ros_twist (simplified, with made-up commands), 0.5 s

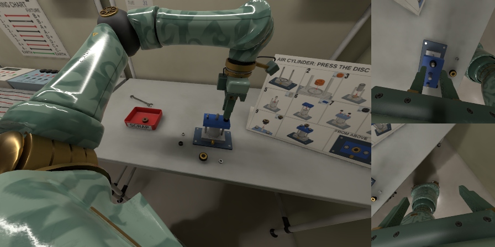R 464 -227 263, 0 0 -100, 0 -100 0, 110. L 505 167 149, 0 0 -100, -85 -52 0, 30. Base. Head 42 44. Camera 182 55 395, 54 48 -69, 67 -75 0

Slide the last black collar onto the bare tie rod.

right_twist: {linear: {x: 0.000, y: 0.000, z: 0.000}, angular: {x: 0.00, y: 0.00, z: 0.00}}
right_gripper: {position: 0.110}
left_twist: {linear: {x: -0.121, y: 0.103, z: -0.013}, angular: {x: 0.00, y: -0.01, z: 0.00}}
left_gripper: {position: 0.030}
cmd_vel: {linear: {x: 0.000, y: 0.000}, angular: {z: 0.000}}
head: {pan: 0.00, tilt: 0.00}
